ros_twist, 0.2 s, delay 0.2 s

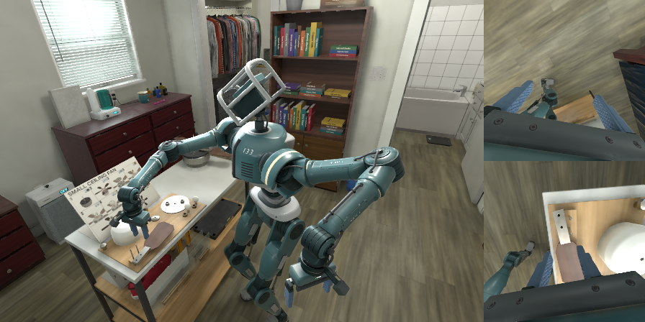R 576 -75 128, 0 -1 -100, 65 -76 1, 44. L 210 528 231, 1 -1 -100, 99 -16 1, 110. Base. Camera 559 822 906, -41 -77 -49, -87 49 -4

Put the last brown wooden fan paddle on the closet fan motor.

right_twist: {linear: {x: 0.001, y: 0.000, z: -0.170}, angular: {x: 0.00, y: 0.00, z: 0.00}}
right_gripper: {position: 0.044}
left_twist: {linear: {x: 0.000, y: 0.000, z: 0.000}, angular: {x: 0.00, y: 0.00, z: 0.00}}
left_gripper: {position: 0.110}
cmd_vel: {linear: {x: 0.000, y: 0.000}, angular: {z: 0.00}}
